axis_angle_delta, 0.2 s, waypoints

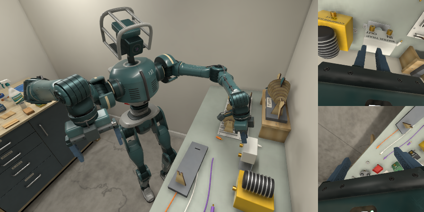R 474 -339 433, 0 0 -100, 12 99 0, 110. L 619 227 205, 23 11 -97, -47 89 -1, 24. Base. Camera 879 -341 811, -71 40 -58, 55 82 -12

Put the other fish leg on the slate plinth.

right position: 0.0 0.0 0.0
left position: -4.2 5.3 0.0; rotation: -0.07 0.13 0.99 0.8
base: 0.0 0.0 0.0
